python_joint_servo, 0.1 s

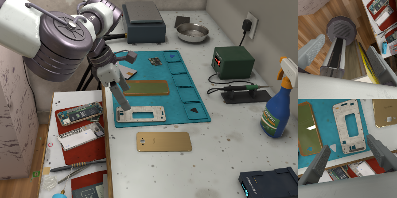R joints 38 45 -47 88 -79 -58 160, 515 -390 130, 28 -32 -90, -75 -66 0, 88. L joints 121 1 -89 128 -71 24 -139, 307 -32 447, 0 0 -100, 0 -100 0, 104. Torso joints 811. Camera -53 -856 676, 66 45 -60, 59 -81 5
right.servo_j([0.665, 0.787, -0.827, 1.531, -1.382, -1.018, 2.800])
right.gripper.move(0.088)
left.servo_j([2.104, 0.022, -1.556, 2.240, -1.240, 0.426, -2.417])
left.gripper.move(0.104)
torso.move(0.811)

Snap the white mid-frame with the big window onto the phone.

right.servo_j([0.664, 0.789, -0.828, 1.523, -1.365, -1.015, 2.783])
